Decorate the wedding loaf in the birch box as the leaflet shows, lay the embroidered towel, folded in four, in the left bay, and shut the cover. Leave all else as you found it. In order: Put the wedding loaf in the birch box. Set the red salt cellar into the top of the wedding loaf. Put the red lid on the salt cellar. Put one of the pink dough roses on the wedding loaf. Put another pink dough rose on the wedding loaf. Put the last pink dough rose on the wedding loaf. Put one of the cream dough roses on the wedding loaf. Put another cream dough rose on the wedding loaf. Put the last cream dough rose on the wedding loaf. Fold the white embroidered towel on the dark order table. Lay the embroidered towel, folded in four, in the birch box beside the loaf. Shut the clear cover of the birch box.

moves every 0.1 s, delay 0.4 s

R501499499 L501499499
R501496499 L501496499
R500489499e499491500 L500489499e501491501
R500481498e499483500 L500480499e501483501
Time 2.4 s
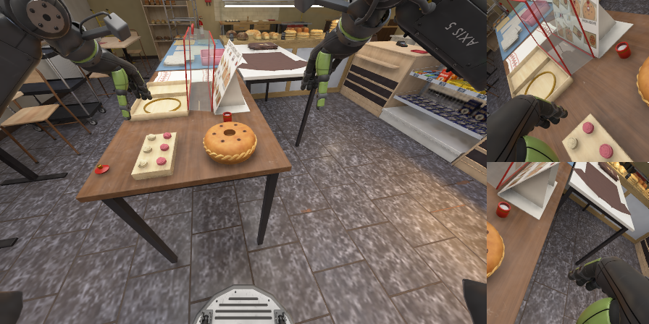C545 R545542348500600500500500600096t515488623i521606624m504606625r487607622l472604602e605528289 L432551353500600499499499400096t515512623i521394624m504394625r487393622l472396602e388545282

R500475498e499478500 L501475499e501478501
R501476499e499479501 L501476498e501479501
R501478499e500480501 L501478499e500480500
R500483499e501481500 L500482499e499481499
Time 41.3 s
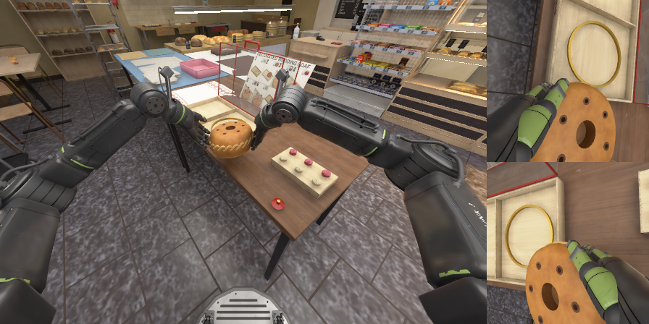C545 R497577366411531533543578545030t556604574i527644596m504654601r482645597l460624585e592562302 L485577366593532521538421451029t555396574i527356596m504347602r482355598l460375583e400571292

B506508496
B506508497
Ri499497503m502486514 B506509497
B506508497
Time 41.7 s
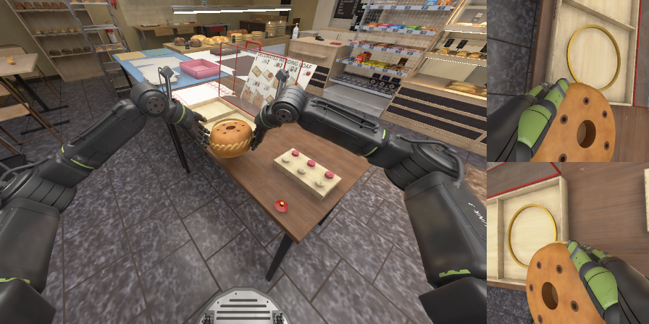C545 R497577366411531533543578545030t556604574i527644596m504654601r482645597l460624585e592562302 L485577366593532521538421451029t555396574i527356596m504347602r482355598l460375583e400571292

Ri499497502 B505507497
B504506497
Ri499496503 B504506497
Ri499495504 B504505498
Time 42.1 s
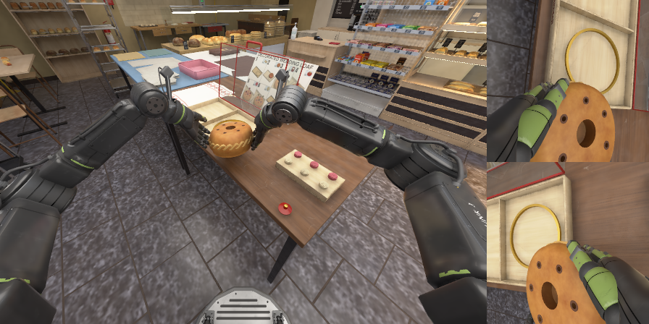C545 R497577366411531533543578545030t556604574i527644596m504654601r482645597l460624585e592562302 L485576366593532521538421451030t555396574i527356596m504347602r482355597l460375583e400571292

Lr504511511 B503504499
Ri499497503m502485513
Ri499497504m502486513
B500501500
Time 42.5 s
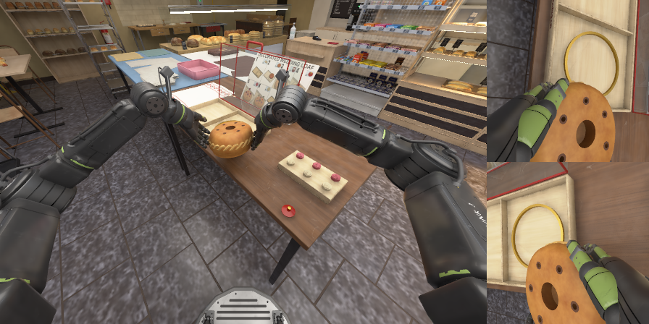C545 R497577366411531533543578544030t556604574i527643596m504654602r482645597l460624585e592562302 L485576366593532521538421451030t555396574i527356596m505347602r482355597l460375583e400571292

Lm500506507 B501502499
Ri499496504 B502503499
Ri499496505 B503503498
B504505498
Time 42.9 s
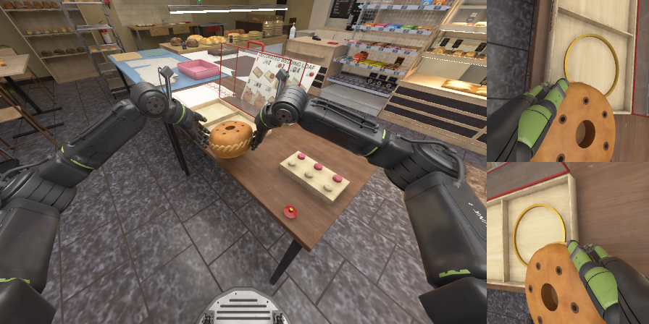C545 R497577366411531533544578544029t556604574i527642597m504653603r482645597l460624585e593562302 L485577366593531521538421451030t555396574i527356596m505346601r482355597l460375583e401571292

B504506498
Ri499497504m502487512 Lr504512512 B505507498
Ri499497503 B505507497
Lr505512512 B506508496
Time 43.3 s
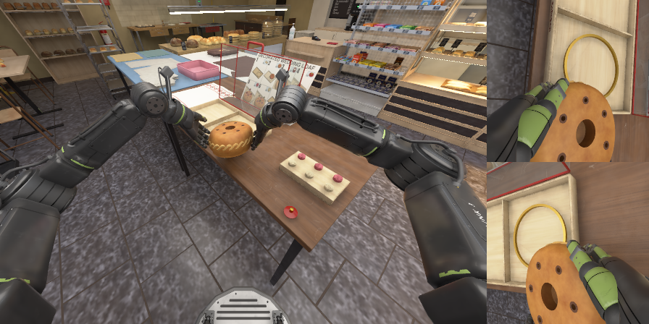C545 R497577366411531533543578544029t556604574i527643597m504653602r482645597l460624585e592562302 L485576366593532521538421451030t555396574i527356596m504346601r482355597l460375583e400571292

B506508496
Ri499497503 B506508497
Ri498497504 B506508497
Lr505512512 B506509497
